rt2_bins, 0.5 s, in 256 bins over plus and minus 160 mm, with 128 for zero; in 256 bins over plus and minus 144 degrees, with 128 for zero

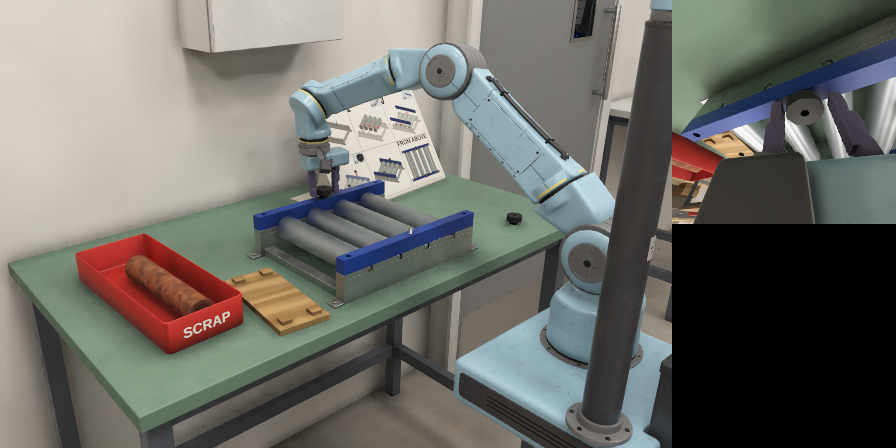R 679 114 109, 1 -2 -100, -19 -98 2, 44. Base. Camera -399 951 589, 71 -59 -38, -64 -77 -1

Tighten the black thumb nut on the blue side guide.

0 113 122 128 128 129 182 99 128 128 128
